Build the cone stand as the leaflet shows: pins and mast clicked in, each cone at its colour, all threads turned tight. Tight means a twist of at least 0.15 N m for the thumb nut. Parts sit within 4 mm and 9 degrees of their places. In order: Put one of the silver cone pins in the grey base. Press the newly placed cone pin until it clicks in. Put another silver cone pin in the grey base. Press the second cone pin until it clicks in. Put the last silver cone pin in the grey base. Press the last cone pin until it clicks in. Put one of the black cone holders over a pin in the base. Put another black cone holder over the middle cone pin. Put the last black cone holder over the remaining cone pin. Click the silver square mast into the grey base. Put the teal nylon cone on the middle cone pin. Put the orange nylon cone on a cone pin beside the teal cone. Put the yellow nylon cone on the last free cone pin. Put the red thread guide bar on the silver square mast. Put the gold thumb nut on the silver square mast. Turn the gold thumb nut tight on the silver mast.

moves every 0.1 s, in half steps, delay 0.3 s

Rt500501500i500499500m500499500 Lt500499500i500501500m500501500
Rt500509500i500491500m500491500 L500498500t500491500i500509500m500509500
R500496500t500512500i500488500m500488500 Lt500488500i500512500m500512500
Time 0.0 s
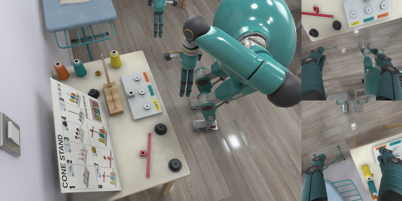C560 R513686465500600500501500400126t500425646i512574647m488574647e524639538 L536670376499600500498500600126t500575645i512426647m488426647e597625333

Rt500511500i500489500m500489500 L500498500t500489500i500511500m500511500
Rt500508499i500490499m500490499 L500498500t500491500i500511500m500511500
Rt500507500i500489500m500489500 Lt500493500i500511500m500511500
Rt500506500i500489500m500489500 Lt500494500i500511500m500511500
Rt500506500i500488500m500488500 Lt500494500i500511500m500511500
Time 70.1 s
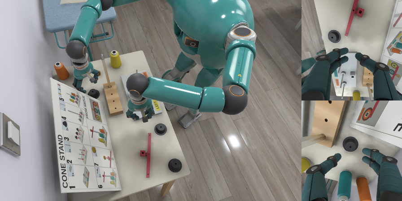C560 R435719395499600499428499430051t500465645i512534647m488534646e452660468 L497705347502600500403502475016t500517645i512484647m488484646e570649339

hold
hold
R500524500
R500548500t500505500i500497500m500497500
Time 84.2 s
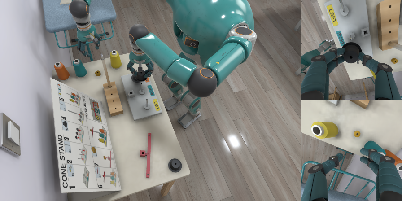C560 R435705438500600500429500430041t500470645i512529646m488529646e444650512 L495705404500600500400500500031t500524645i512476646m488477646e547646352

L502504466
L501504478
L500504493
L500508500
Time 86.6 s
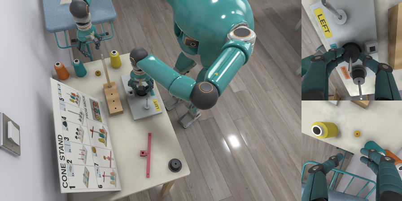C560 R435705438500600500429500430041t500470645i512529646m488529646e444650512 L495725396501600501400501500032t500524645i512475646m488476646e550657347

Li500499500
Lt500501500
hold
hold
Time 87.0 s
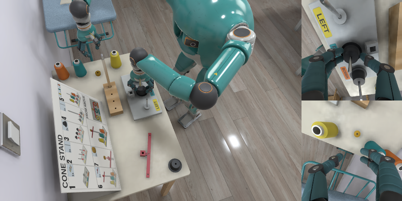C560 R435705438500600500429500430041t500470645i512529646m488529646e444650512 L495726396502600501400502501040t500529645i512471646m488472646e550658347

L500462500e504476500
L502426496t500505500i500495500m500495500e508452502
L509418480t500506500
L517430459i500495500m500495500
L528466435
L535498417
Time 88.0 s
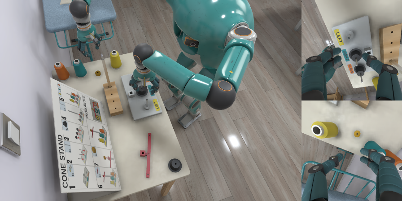C560 R435705438500600500429500430041t500470645i512529646m488529646e444649512 L502709380501600501400501501052t500535645i512466646m488466646e567649340

L540516409e567500486
L539516407
L537514408499500503500
L539514407
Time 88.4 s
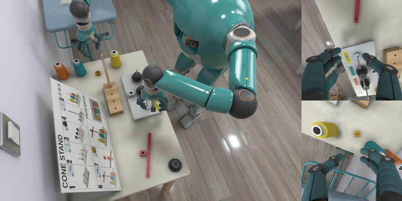C560 R435705438500600500429500430041t500470645i512529646m488529646e444649512 L510712361501600501400501501052t500535645i512466646m488466646e579651336

L539514407
L537514408
L537516408
L539516407
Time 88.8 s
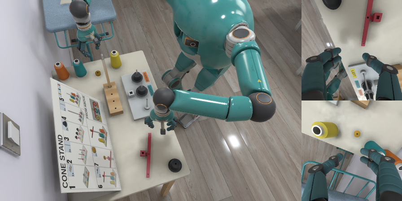C560 R435705438500600500429500430041t500470645i512529646m488529646e444650512 L520716338500600501400500501052t500535645i512466646m488466646e595652334

L538514410e520498502
L533512420
L520506452
L508504486500502500500
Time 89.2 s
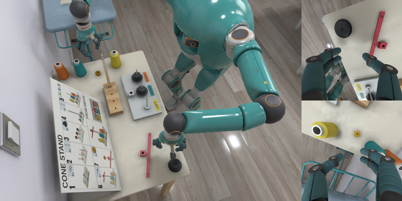C560 R435705438500600500429500430041t500470645i512529646m488529646e444650512 L527719320500600501400500501052t500535645i512466646m488466646e600653334

hold
L498500501
L500504500t500497500i500502500m500502500
L503522498498498501500t500496500i500503500m500503500
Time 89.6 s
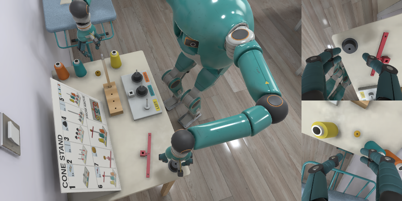C560 R435705438500600500429500430041t500470645i512529646m488529646e444650512 L532720308500600501400500501052t500535645i512466646m488466646e601653334

L510542496t500498500i500502500m500502500
L508550497t500495500i500504500m500504500
L503546498t500500501i500501500m500501500
L500528500t500501500
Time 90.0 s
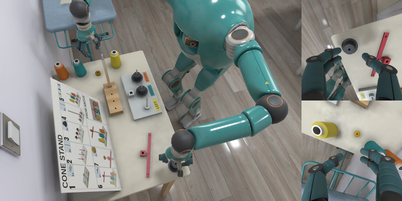C560 R435705438500600500429500430041t500470645i512529646m488529646e444650512 L532722308500600500400500501049t500533645i512467646m488467646e602654334

Lt500502500i500499500m500499500
L500500500
L500500500t500495500i500504500m500504500
hold
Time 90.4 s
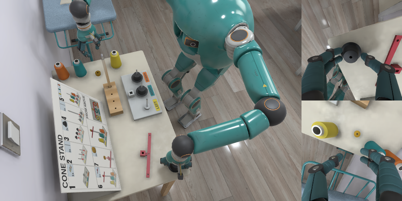C560 R435705438500600500429500430041t500470645i512529646m488529646e444650512 L534732308500600500400500501045t500532646i512470646m488469646e602657333

Lt500495500i500505500
Lt500495500i500505500m500504500
Lt500495500i500505500m500504500
Lt500495500i500505500m500504500
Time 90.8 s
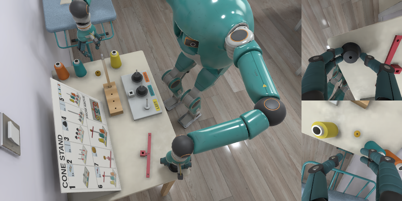C560 R435705438500600500429500430041t500470645i512529646m488529646e444650512 L533732308500600500400500501038t500528645i512473646m488473646e602657333

Lt500501500i500500501m500504500
Lt500496499i500502500m500502500
Lt500490497i500507498m500506499
Lt500483494i500512496m500510497
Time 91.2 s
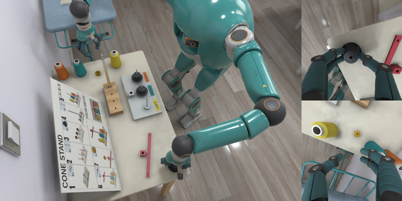C560 R435705438500600500429500430041t500470645i512529646m488529646e444650512 L533732308500600500400500501033t500525646i512476647m488475647e602657333

Lt500483494i500512496m500512496
Lt500483494i500513496m500513496
Lt500484495
hold
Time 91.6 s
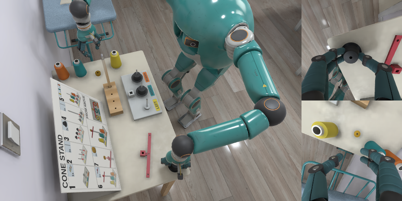C560 R435705438500600500429500430041t500470645i512529646m488529646e444650512 L533732308500600500400500501030t500523645i512477647m488476647e602657333

hold
L496468509
L491438522
L480432543
L474440564
L470442573
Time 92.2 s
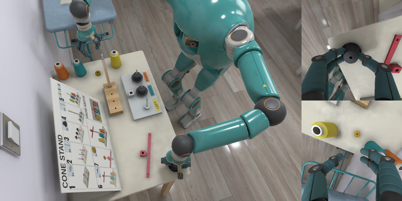C560 R435705438500600500429500430041t500470645i512529646m488529646e444650512 L533729309500600500400500501030t500523645i512477646m488476646e602656333

L469446574
L468454577e476476503
L467462582500500500500e469480503
L463474584e463490502
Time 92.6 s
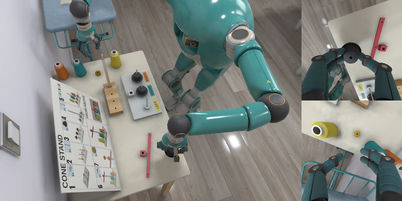C560 R435705438500600500429500430041t500470645i512529646m488529646e444650512 L528715321500600500400500500030t500523645i512477646m488476646e601652334

L464486586
L463492587
L464498589
L462500590500500500500
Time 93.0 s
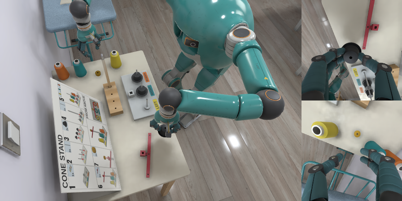C560 R435705438500600500429500430041t500470645i512529646m488529646e444650512 L520707339499600500400499500030t500523645i512477646m488476646e595648335

L463500587
L462500590e432492517
L464500589500500500500
L467500582
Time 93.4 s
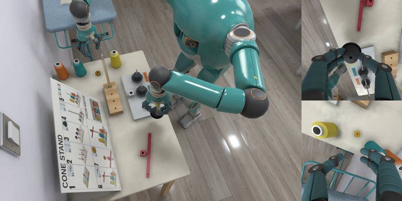C560 R435705438500600500429500430041t500470645i512529646m488529646e444650512 L511706362499600500400499500030t500523645i512477646m488476646e579648336

L469502571
L482500542
L494500513
hold
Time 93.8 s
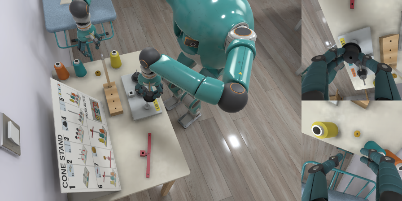C560 R435705438500600500429500430041t500470645i512529646m488529646e444650512 L504706379500600499400500500030t500523645i512477646m488476646e567647340

hold
L501502478
L501502460502500499500
L502502454
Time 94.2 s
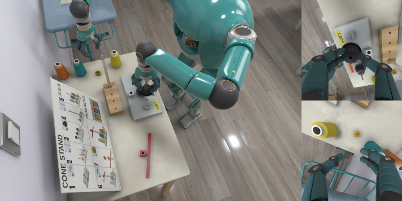C560 R435705438500600500429500430041t500470645i512529646m488529646e444650512 L501706384500600500400500500030t500523645i512477646m488476646e562647342

L503504463
L502504477
L500504493
L500506500
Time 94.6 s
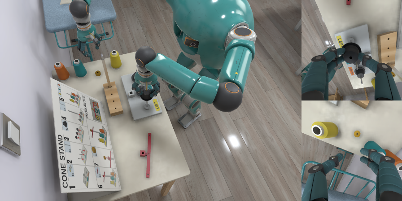C560 R435705438500600500429500430041t500470645i512529646m488529646e444650512 L502706377500600501400500500030t500523645i512477646m488476646e566648340

L500510500
L500512500
L500512500
Li500512497m500514496
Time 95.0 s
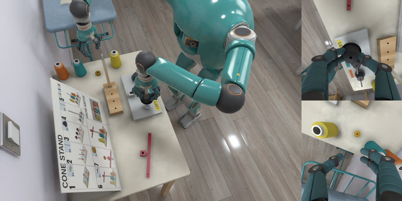C560 R435705438500600500429500430041t500470645i512529646m488529646e444650512 L502707375500600500400500500030t500523645i512477646m488476646e567649339

L500502500
hold
hold
L499526503
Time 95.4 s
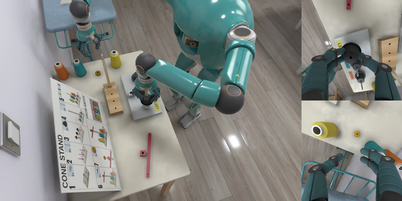C560 R435705438500600500429500430041t500470645i512529646m488529646e444650512 L502709374500600500400500500030t500523645i512477646m488476646e567650339

L499552503
L499560503e496520498
L499556503
L501538502
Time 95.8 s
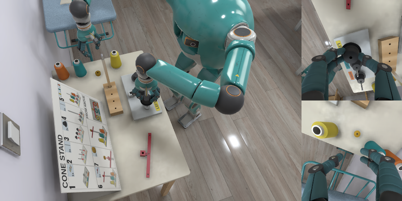C560 R435705438500600500429500430041t500470645i512529646m488529646e444650512 L502711375500600500400500500030t500523645i512477647m488476646e567651339

L500522500
L500512500
L500510500t500488496i500509498m500511497
L498506501t500496499i500503499m500504499
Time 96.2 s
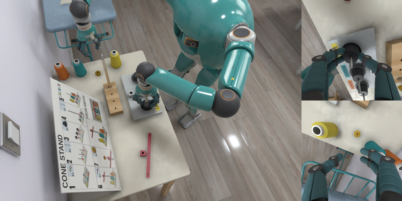C560 R435705438500600500429500430041t500470645i512529646m488529646e444650512 L502723375500600500400500500030t500523645i512477647m488476646e566655339

Lt500501500i500499500m500499500
Lt500502500i500498500m500498500
Lt500503500i500497500m500497500
Lt500504500i500496500m500496500
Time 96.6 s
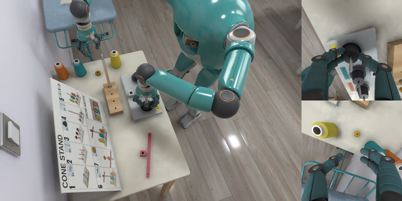C560 R435705438500600500429500430041t500470645i512529646m488529646e444650512 L502725375500600500400500500032t500524645i512475647m488475646e566656339

Lt500504500
Lm500499500
Lt500502500
hold
Lt500501500
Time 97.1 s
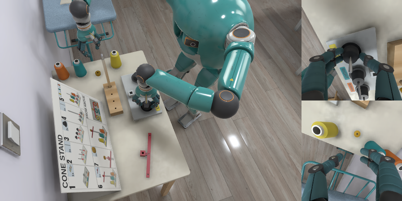C560 R435705438500600500429500430041t500470645i512529646m488529646e444650512 L502725375500600500400500500040t500528645i512472647m488471647e566657339

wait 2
R506466491t500504500i500496500m500496500 L500460500
R513432480499498503500 L500422496
R516414473t500504500i500496500m500496500 L500412477
R516412473499500503500t500504500i500496500m500496500 L497424454
R515410474i500498500m500498500 L492454427
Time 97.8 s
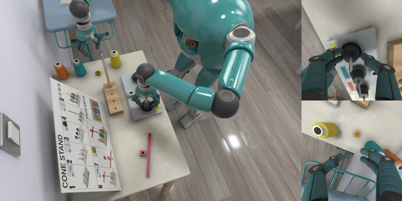C560 R435702437500600500429500430040t500471645i512528646m488528646e444649511 L502722375500600500400500500042t500530645i512471647m488471647e566655339

R516410476498500501500i500498500m500498500 L489482403
R518412472499500503500t500504499i500497499m500497499 L488496394
R521416466499498503500t500510497i500492498m500492498e523446457 L488498394
R530436450499498503500t500502500i500499500m500499500e527446450 L490498398
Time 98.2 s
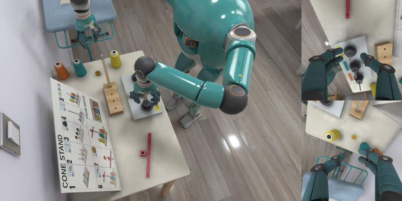C560 R438683432498600499429498429030t500476645i512523646m488523646e446642504 L501706365500600500400500500042t500530645i512471647m488471647e570649339

R539460435498500504500t500506498i500495499m500495499e525464439 L491498411
R546482424t500494502i500503502m500503502e524482428 L495498447
R549496420499500503500i500503501m500503501e526490425 L498500482
R546502424e529494430 L499500498
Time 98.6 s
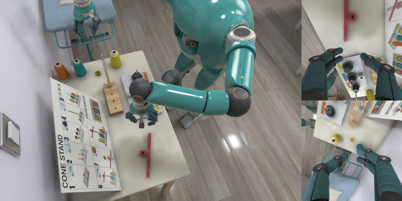C560 R444665423497600498430496429019t500482643i512519645m488519645e450631494 L498705342500600501400500500042t500530645i512471647m488471647e572650338

R541502434498498501500
R525500461
R509500487498500501500
hold
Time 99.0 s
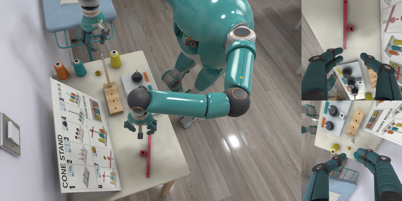C560 R454663406495600498430495429027t500477645i512521646m488521646e456628478 L498705335500600500400500500042t500530645i512471647m488471647e572651338

hold
R501524502
R504552502500502500500
R501570502
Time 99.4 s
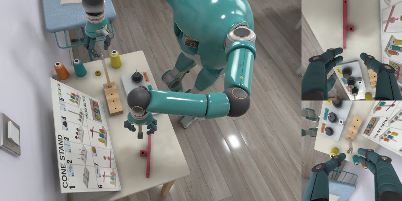C560 R457663401494600497430494429028t500477645i512522646m488522646e459628473 L498705335500600500400500500042t500530645i512471647m488471647e572651338

R500578500t500503500i500497500m500497500
R500578500t500503499i500498499m500498499e483530511
R500572500t500503500i500497500m500497500
R500560500t500503499
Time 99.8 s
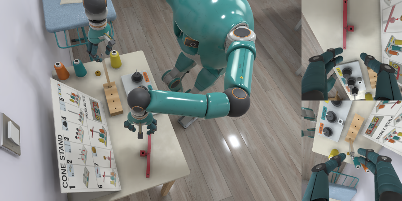C560 R457675401494600497430493429028t500477645i512522646m488522646e454635475 L498705335500600500400500500042t500530645i512471647m488471647e572651338

R500548500t500501501
R500526500t500503499i500498499m500498499
R501508502t500499500i500500501m500500501
Rt500499500i500500501
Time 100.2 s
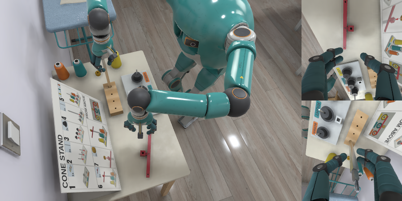C560 R458688401494600497430494429022t500480645i512520646m488519646e452639476 L498705335500600500400500500042t500530645i512471647m488471647e572651338

Rt500503501i500497501m500497501
Rt500503501i500494500m500494500
Rt500504500i500494499m500494499
Rt500505500i500494500m500494500
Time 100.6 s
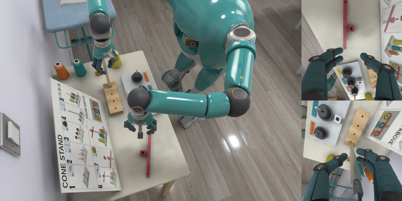C560 R458692401494600497430493429021t500481645i512519647m488519647e452641477 L498705335500600500400500500042t500530645i512471647m488471647e572651338

Rt500505500i500494500m500494500
Rt500505500i500495500m500495500
Rt500505500i500494500m500494500
Rt500500499i500494500m500499500
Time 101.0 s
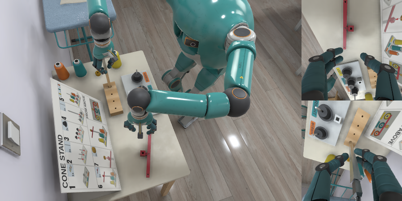C560 R458692401494600497430494429012t500485645i512513647m488513647e452641477 L498705335500600500400500500042t500530645i512471647m488471647e572651338

Rt500503498i500498499m500496498
Rt500507496i500497497m500492496
Rt500512495i500495496m500490495
hold
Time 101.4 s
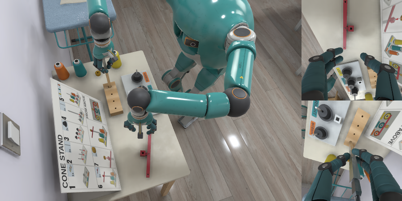C560 R458692401494600497430493429004t500488646i512507647m488511648e452641477 L498705335500600500400500500042t500530645i512471647m488471647e572651338

Rm500490496
Rt500508497
Rm500488496
hold
